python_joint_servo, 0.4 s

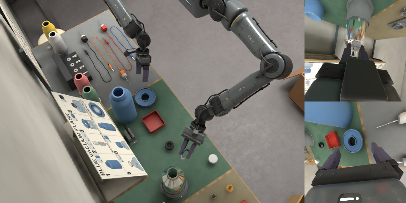R joints 73 19 -116 110 -32 -44 -11, 388 48 127, 38 38 -84, -8 -90 -44, 94. L joints 23 91 -68 110 8 -38 -77, 465 573 211, 73 34 -59, -42 91 0, 27. Torso joints 499. Camera 747 975 1627, -19 -44 -88, -84 53 -9
right.servo_j([1.273, 0.337, -2.016, 1.913, -0.566, -0.772, -0.195])
right.gripper.move(0.094)
left.servo_j([0.393, 1.596, -1.188, 1.913, 0.142, -0.666, -1.340])
left.gripper.move(0.027)
torso.move(0.499)

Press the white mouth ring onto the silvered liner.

right.servo_j([1.274, 0.337, -2.016, 1.914, -0.568, -0.772, -0.194])
left.servo_j([0.526, 1.635, -1.005, 1.833, -0.201, -0.482, -1.280])
left.gripper.move(0.024)
